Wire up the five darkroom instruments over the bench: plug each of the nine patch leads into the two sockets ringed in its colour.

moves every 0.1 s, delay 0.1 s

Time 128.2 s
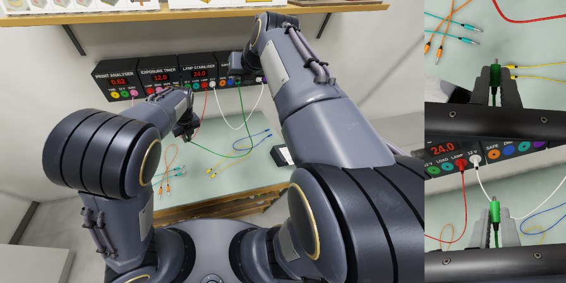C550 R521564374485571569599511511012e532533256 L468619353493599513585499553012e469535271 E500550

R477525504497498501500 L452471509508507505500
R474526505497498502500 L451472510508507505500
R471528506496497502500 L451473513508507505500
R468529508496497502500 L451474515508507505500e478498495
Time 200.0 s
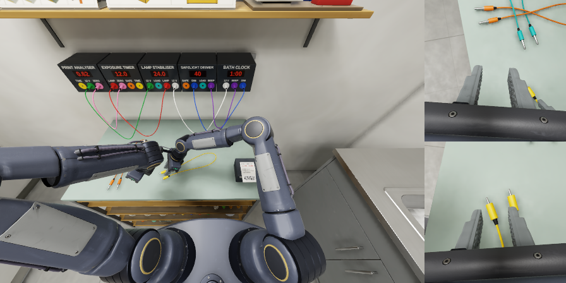C550 R436672340446582482470501595033e537591331 L421640317443581513522500598033e424536265 E500550

R496505522500489501500 L514521479500488499500
R501501515500494501500 L510513486500493499500
hold
hold
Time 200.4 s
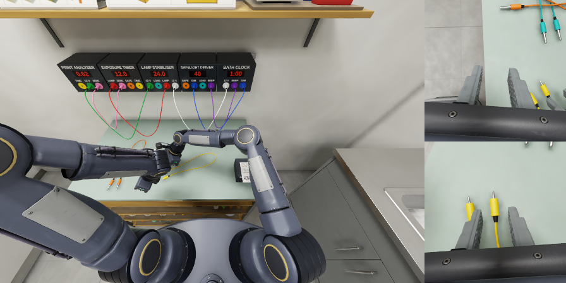C550 R435674346448582477460501592033e534599332 L425646311443582506511500599033e425537271 E500550

hold
hold
hold
R502499500 L502499500
hold
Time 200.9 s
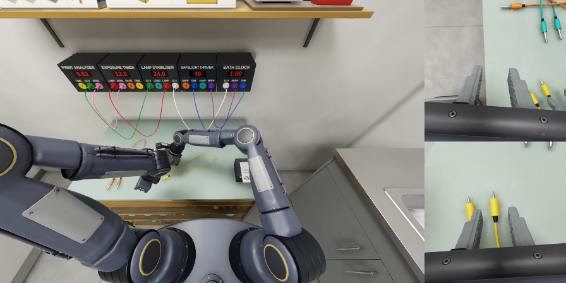C550 R435674347447582477460500592033e535599332 L425646311443582506511500599033e425537271 E500550

R502499499 L502499500
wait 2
R501499499
R499503498
R495510496500499500500
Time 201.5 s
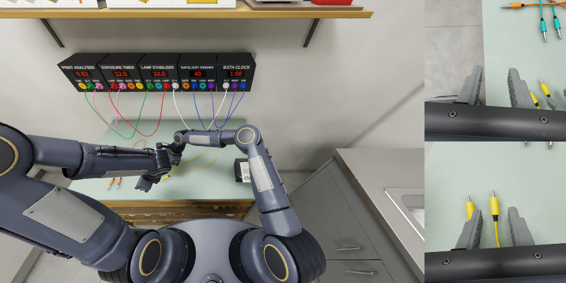C550 R435674347447582477460500592033e535599332 L425646312443582506511500599033e425537272 E500550

R492516494
R493517494501499500500
R495515495
R496510497
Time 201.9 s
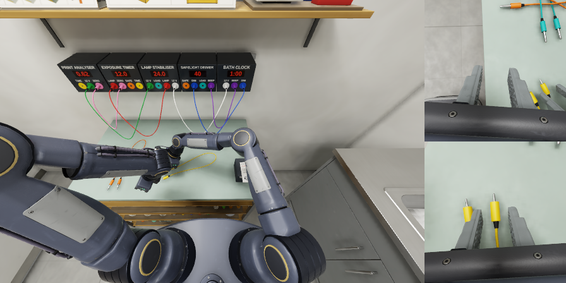C550 R433680345448582477459500591033e531603332 L425646312443582506511500599033e425537272 E500550

R498507498
hold
hold
R501498499500500500467
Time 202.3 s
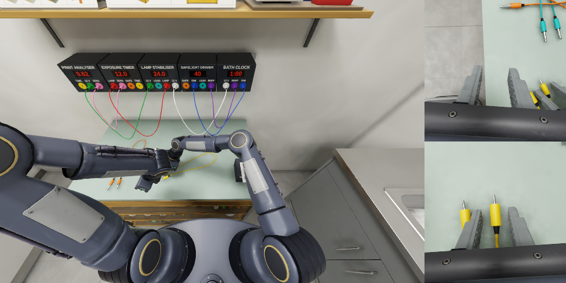C550 R432683344448582477459500591033e530605332 L425646312443582506511500599033e425537272 E500550

hold
hold
hold
hold
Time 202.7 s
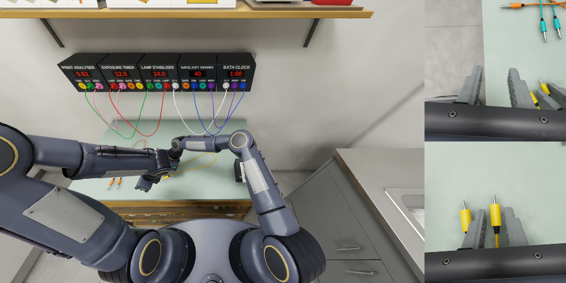C550 R431683344448582477459500591013e530605332 L425646312443582506511500599033e425537272 E500550

hold
R502498499
R507488497500501500500
R514478495500503500500 L500500498
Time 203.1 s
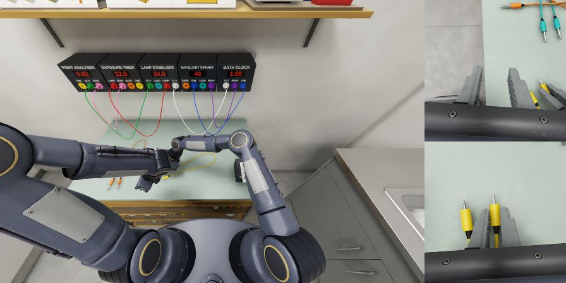C550 R432681344448582477460500591012e531603332 L425646312443582506511500599033e425537272 E500550

R528474491500507500500e533470501 L499500498500502500500
R541477486500510500500 L498500497500503500500
R549481484500511501500 L498500497500503500500
R550482483500511500500 L497501498500503500500
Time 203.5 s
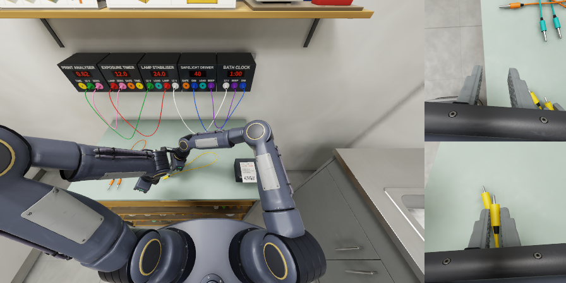C550 R447672340445582484472499596012e547588331 L424647311443582508514500599033e425537270 E500550

R550481484499511500500 L498502499500503500500
R548478486499511500500 L499503499500503500500
R544471492500512500500 L501505499501503500500
R539464498500513499500 L504506501501503500500
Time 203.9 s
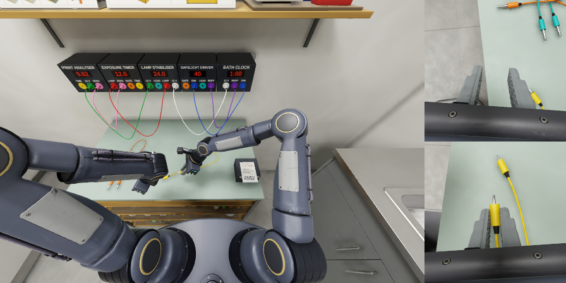C550 R467663335443582494489499599012e564571323 L423648311444582510519500598033e424537271 E500550

R529458505500512499500 L508508503500503500500
R520453512499511500500 L511510505500503500500
R509451519499510500500 L512511506500503500500e503508525
R502450523500509500500 L513512507
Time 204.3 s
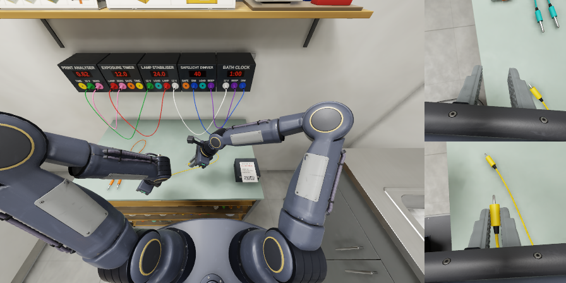C550 R476644340443582503506500600012e573559311 L427652313444582513523500597033e425539279 E500550

R497451525501508500500 L514513508500500500500
R498453527500507500500 L515514510500498500500
R501454530500507500500 L515515514500493500500
R504458531500507501500 L514517517500488500500
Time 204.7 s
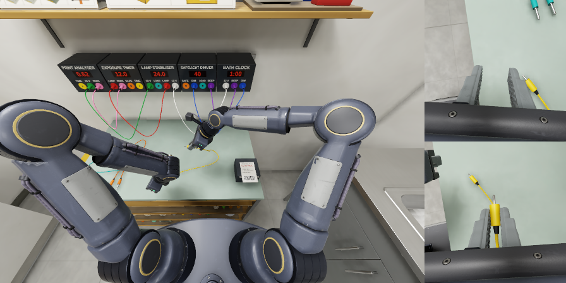C550 R475624351444582509516500599012e572553306 L433659318444582510519500598033e429544292 E500550

R506468528501506501500 L513517519501485500500
R509478524500504500500 L510516519501483500500
R511487519 L507514518500481500500
R512493517500502500500 L505512518500481500500
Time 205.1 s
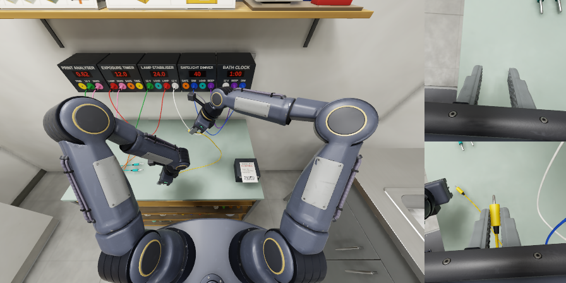C550 R479614362444582513522500597012e572553306 L437666326443582497494500600033e434552305 E500550

R512497514 L505511517500481500500
R513497513 L505511517501481500500
R512497513500501500500 L504511517500482500500
R512498513 L504511516500482500500e499520517
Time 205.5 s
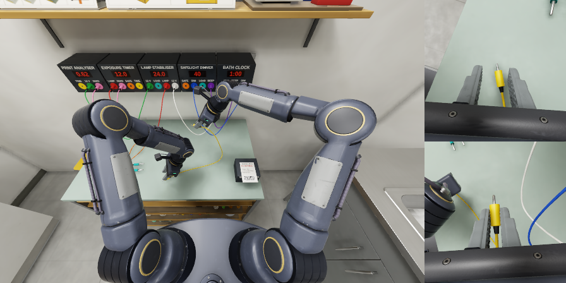C550 R484613368444582514524500597012e573555307 L439670334445582481468500595033e436560313 E500550

R510498512501501500500 L503509514500484500500
R508498508501501500500 L502507511501487500500
R505498504 L502503506501493500500
hold
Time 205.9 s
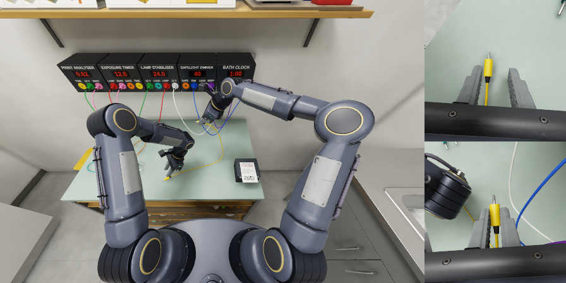C550 R487612372444582515525500597012e574556307 L440674339450582471450500587033e436566317 E500550

hold
hold
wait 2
R499500498 L499500499
hold
